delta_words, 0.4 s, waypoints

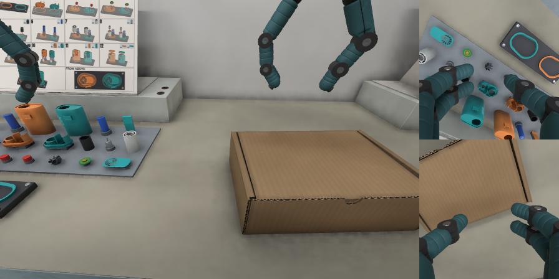R 125 62 251, -1 100 0, -95 -1 30, 50, tips 0 -34 146, 12 33 147, -12 33 147. L -300 83 250, 0 100 1, -88 0 -47, 34, tips 0 26 146, 12 -26 147, -12 -25 147. Base. Head 0 33. Camera 253, 0 55 84, 100 0 0

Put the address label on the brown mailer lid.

R right 59 down 2 away 12 tipaway 6 cw 16 tipleft 4 close 14t500508500i500492500m500493500 L right 0 open 1t500500500i500500500m500500500 B500500500
